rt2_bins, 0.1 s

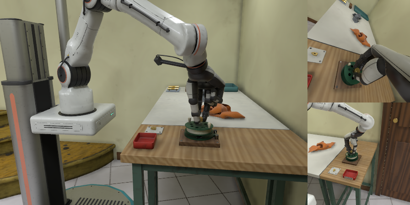R 610 -158 87, 2 -1 -100, 41 91 0, 14, tips 21 45 176, 34 79 179, 9 81 178, -15 61 80, -31 60 73. Base. Camera 564 -910 310, -15 96 -22, 99 15 -2

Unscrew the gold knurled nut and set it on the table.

0 128 129 129 128 128 146 255 128 128 128 128 128 128 128 128 128 128 128 128 128 128 128 128 128 128
